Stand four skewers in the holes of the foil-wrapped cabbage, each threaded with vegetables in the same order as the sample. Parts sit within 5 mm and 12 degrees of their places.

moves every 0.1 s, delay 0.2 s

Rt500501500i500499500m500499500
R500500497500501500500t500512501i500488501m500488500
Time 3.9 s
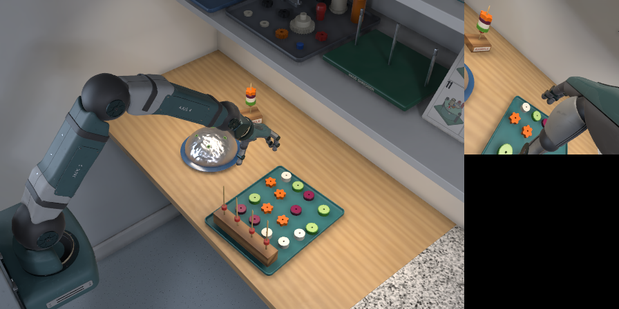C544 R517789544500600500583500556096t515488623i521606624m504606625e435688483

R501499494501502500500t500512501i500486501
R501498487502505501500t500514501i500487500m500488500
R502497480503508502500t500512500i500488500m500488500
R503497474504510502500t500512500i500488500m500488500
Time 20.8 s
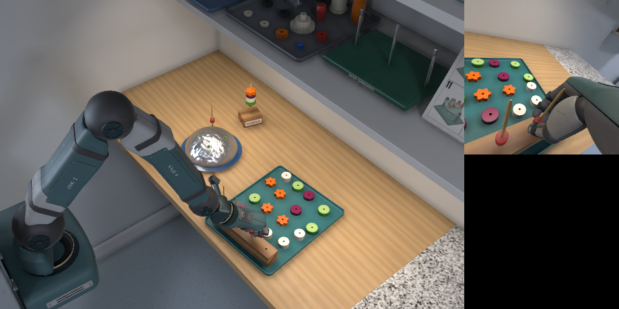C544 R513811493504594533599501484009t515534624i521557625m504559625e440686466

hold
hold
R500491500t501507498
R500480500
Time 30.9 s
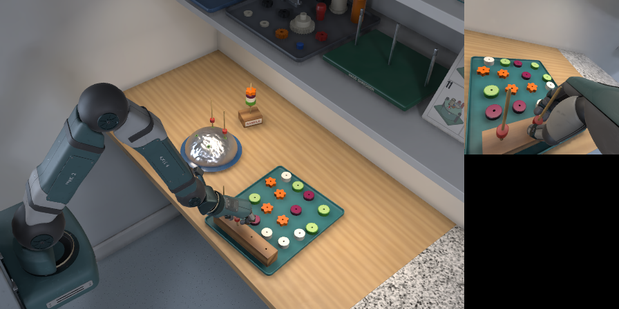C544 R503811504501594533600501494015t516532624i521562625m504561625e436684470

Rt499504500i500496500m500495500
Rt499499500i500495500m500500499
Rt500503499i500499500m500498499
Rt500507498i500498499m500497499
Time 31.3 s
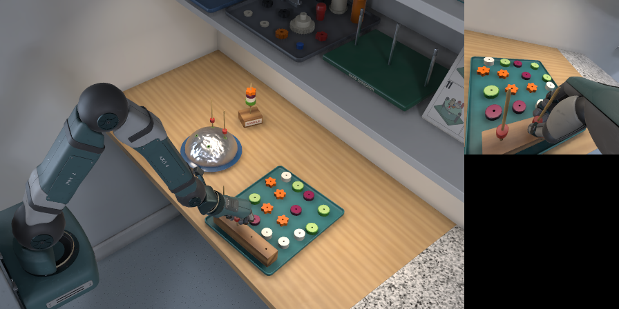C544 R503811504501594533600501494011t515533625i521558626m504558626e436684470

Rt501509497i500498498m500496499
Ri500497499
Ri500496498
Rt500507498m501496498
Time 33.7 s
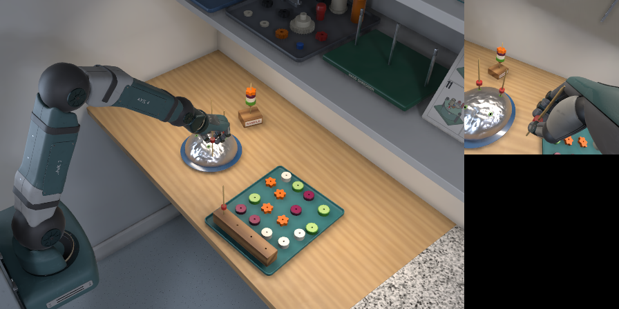C544 R484782558487596526591501541008t516535624i521558625m504558625e417678480

R480509555499489500500
R480509553500490499500
R481508549500491499500
R484507541500493500500
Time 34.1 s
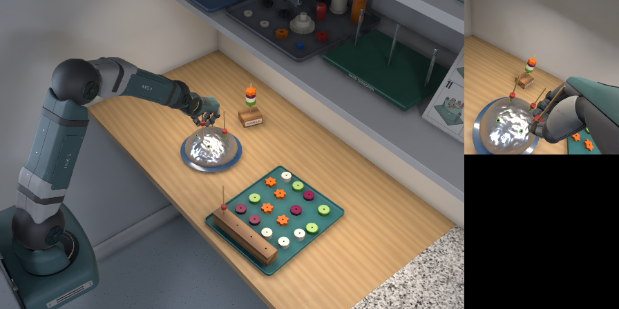C544 R476786580484596522584502555008t516535624i521558625m504558625e419684492

R489509527
R494511514501499500500t499508498i499495498
R498508505t499506499i499496499
R499504501m500496499
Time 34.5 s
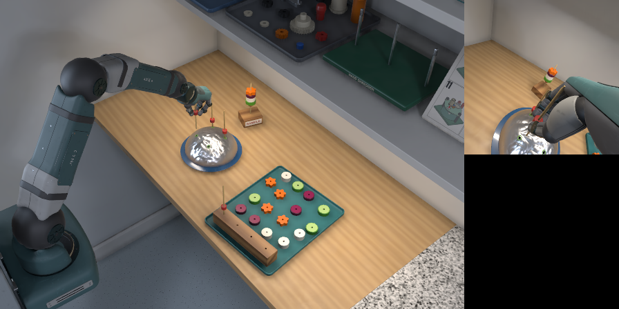C544 R472789593482596521580502560008t516535624i521558625m504558625e421690500

Ri500496499
hold
hold
R500506500501500500500
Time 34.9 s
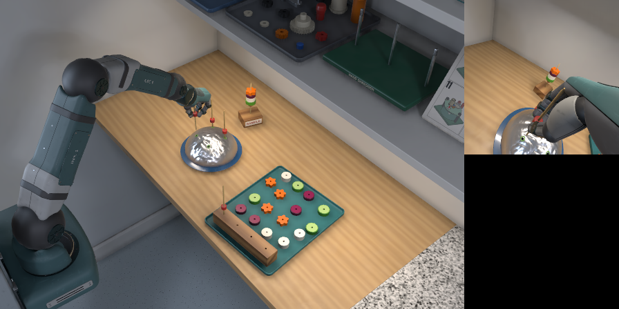C544 R471791593482596521580501560009t516534625i521558625m504558626e421690501

R500512500
R500514500501500500500
R501513500
R500512500
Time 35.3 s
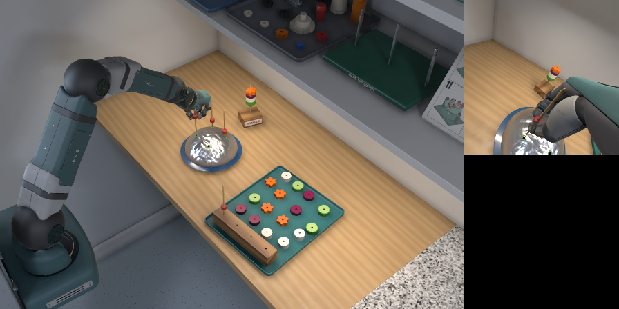C544 R471794593483596522580501560009t516534625i521558625m504558626e422692502

R500514499
R500519499
R501523500
R500519500
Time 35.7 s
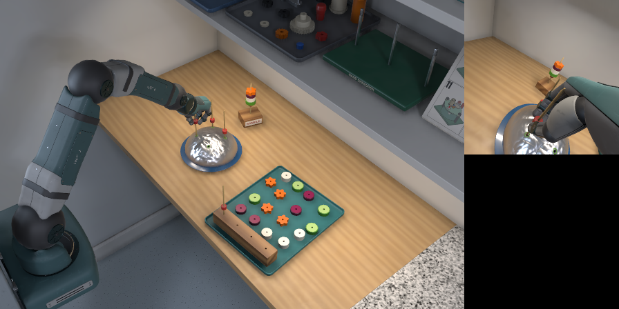C544 R471801593483596522580500560009t516534625i521558625m504558626e423694504

R500512500
hold
hold
R500501500500500500500t499509497m501496498
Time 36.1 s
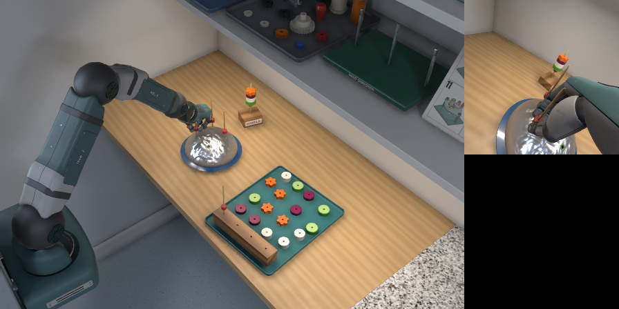C544 R471806593483596522580500560008t516534625i521558625m504557626e425697506

R500501500t499508497
Rt499506498i500497499m500497499
Rt500502500i500499500m500499500
Rt500499500i500501500m500501500
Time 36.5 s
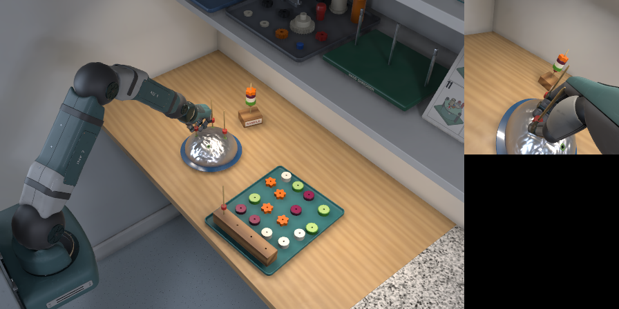C544 R471806593483596522580500560009t516534624i521558625m504558626e425697506

Rt500497500i500503500m500503500
Rt500495500i500505500m500505500
Rt500493500i500508500m500510500
Rt499496500i500505500m500507500
Rm500503500
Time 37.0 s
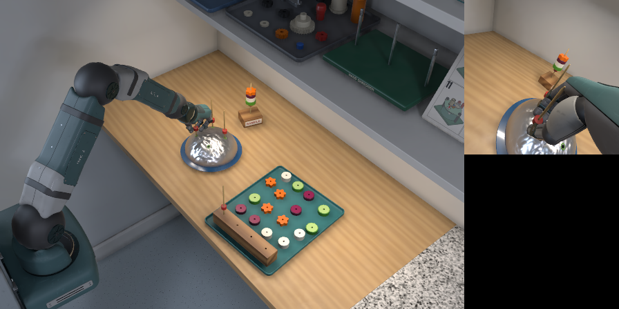C544 R471807593483596522580500560020t516529625i521564625m504564626e425697507

hold
Rm500499499
hold
hold
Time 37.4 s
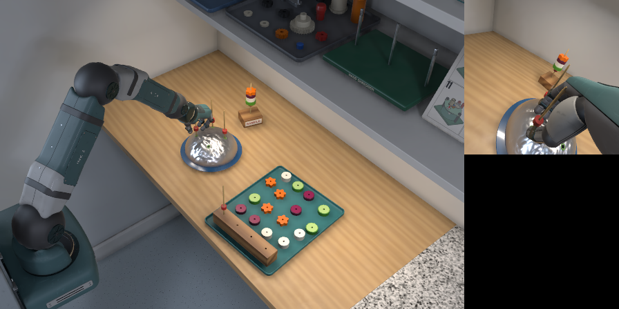C544 R471807593483596522580500560024t515527625i521566625m504567626e425697507

hold
hold
R500492500
R500483500
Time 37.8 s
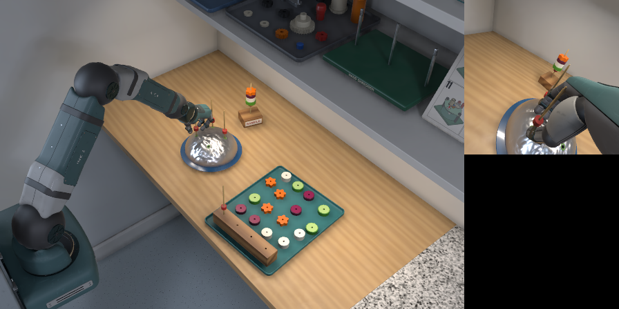C544 R471806593483596522580500560024t515527625i521566625m504566625e425697507

R500468499
R500457499
R502454495500501500500
R505458489500502500500
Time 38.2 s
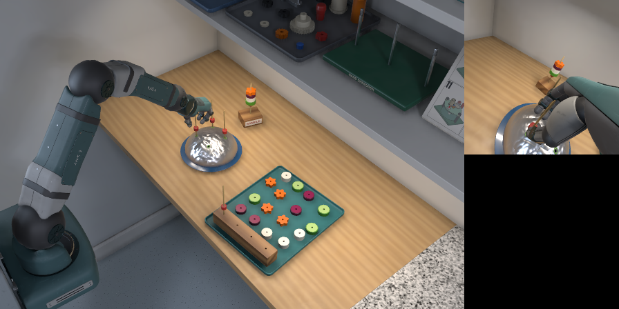C544 R471794593483596522580500560024t515527625i521566625m504566625e422692502

R510469478500504501500
R515481468500506501500
R519492459501508501500
R522497453501510501500
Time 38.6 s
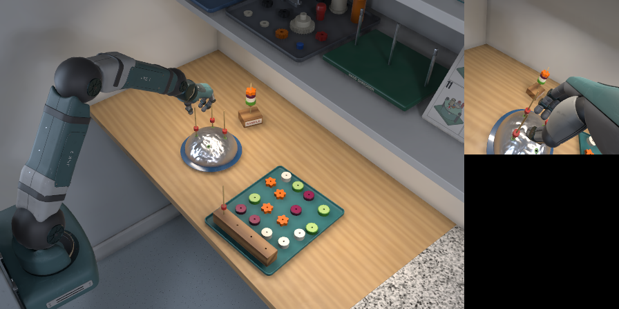C544 R475781584484596524583501555024t515527625i521566625m504566625e418684492

R522500449501511501500
R522501449501511501500
R520502448500511501500
R519502447500511501500
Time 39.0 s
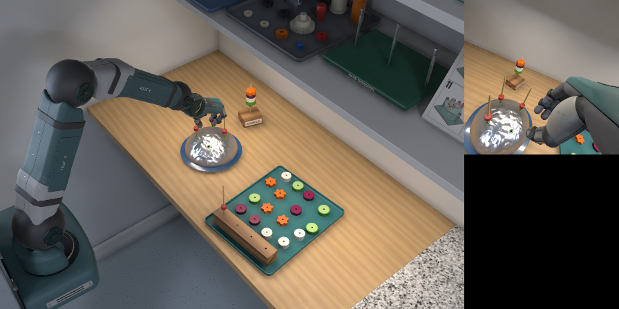C544 R484780564487595528591501542024t515527625i521566625m504566625e418679482

R517503446501511500500
R514503446501512500500
R512504445501512501500
R510505445500512501500
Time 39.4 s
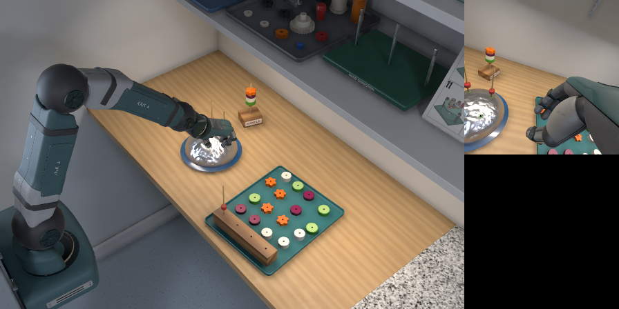C544 R490781543491594531597501526024t515527625i521566625m504566625e415676473

R508506446500511500500
R507505450500510500500
R505504461500508500500
R504503474499505500500
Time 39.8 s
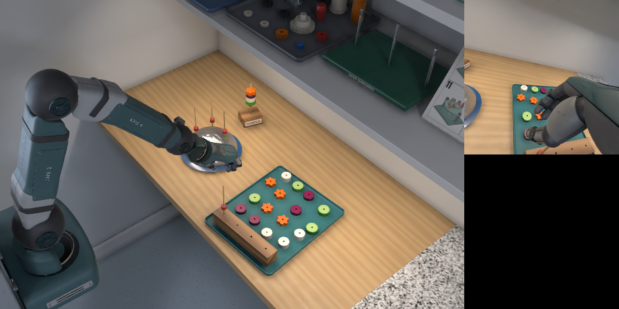C544 R493784521496594534600501510024t515527625i521566625m504566625e412673466

R503503486499503500500
hold
hold
hold
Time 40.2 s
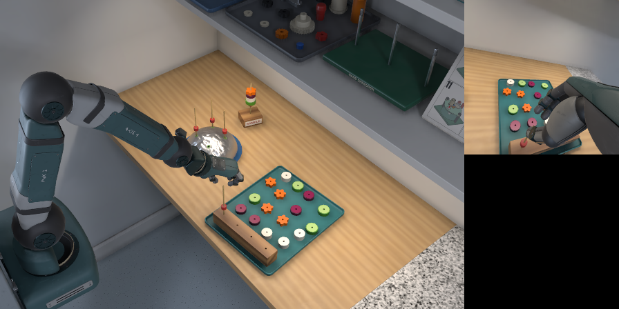C544 R494785514497594534600501504024t515527625i521566625m504566625e412673464

hold
R500509500500500500500
R500520500
R500535501
R500545501
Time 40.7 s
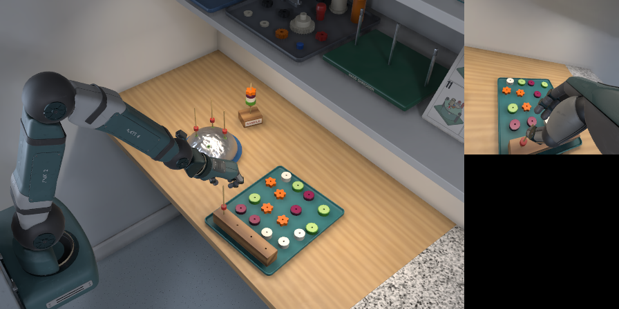C544 R494789514497594533600501504024t515527625i521566625m504566625e415674466

R499546500
R499538500
R500527500
R500519499
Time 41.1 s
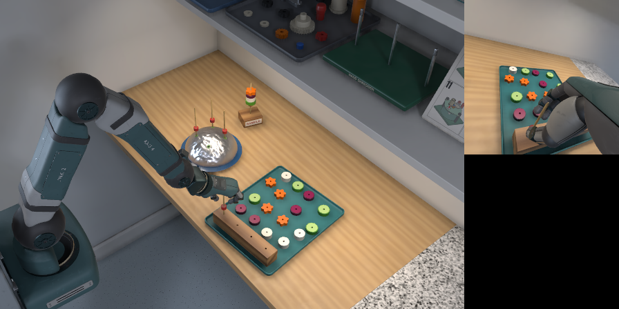C544 R494806515497594533600501505024t515527625i521566625m504566625e428681473

R500510499
hold
hold
Rt500506500i500495500m500496500
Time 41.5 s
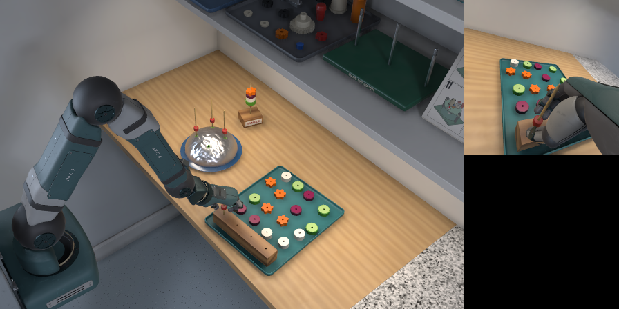C544 R494812515497594533600501505024t515527625i521566625m504566625e432683475

hold
Rt500506500i500495500m500496500
Rt500505500i500495500m500496500
Rt500505500i500495500m500496500
